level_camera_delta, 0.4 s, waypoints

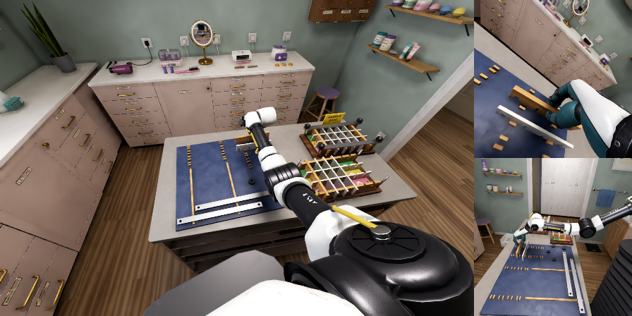R 81 600 697, 0 100 5, -22 -5 97, 5, tips 15 37 124, 24 57 126, 7 58 125, -9 41 57, -21 40 52. Base. Head -26 48. Camera 674, 0 75 66, 100 0 0

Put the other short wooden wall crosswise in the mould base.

R500432500499501500495t502515495i498491497m499494498r499501499l500500500 B500500500
